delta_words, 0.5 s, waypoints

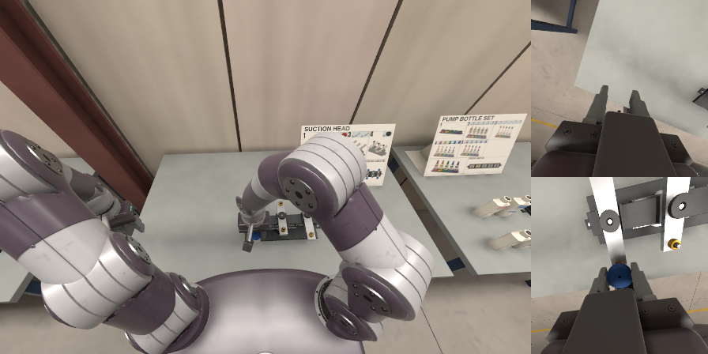R -33 646 266, 1 100 0, 100 -1 5, 41. L -430 595 260, 0 100 0, 94 0 34, 40. Base. Camera 784, 0 78 63, 100 0 0

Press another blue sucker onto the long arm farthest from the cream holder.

R left 1 down 2 away 1 tipnear 1 tipleft 1 close 8 L away 1 tipaway 0 B500500500
